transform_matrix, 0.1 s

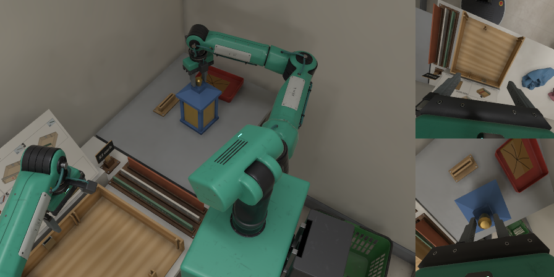R 463 -611 241, 0 0 -100, -51 -86 1, 40. L 489 108 414, 0 0 -100, 0 100 0, 110. Base. Camera -16 390 1316, 24 -56 -79, -91 -41 1
right matrix: 0.858 -0.514 -0.004 0.463 -0.514 -0.858 -0.005 -0.611 -0.001 0.006 -1.000 0.241; gripper: 0.040
left matrix: -1.000 -0.001 -0.002 0.489 -0.001 1.000 0.001 0.108 0.002 0.001 -1.000 0.414; gripper: 0.110
base: 0.000 0.000 0.000

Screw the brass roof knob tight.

right matrix: 0.998 -0.069 -0.002 0.464 -0.069 -0.998 -0.005 -0.611 -0.002 0.005 -1.000 0.241
left matrix: -1.000 -0.001 -0.001 0.489 -0.001 1.000 0.000 0.108 0.001 0.000 -1.000 0.414
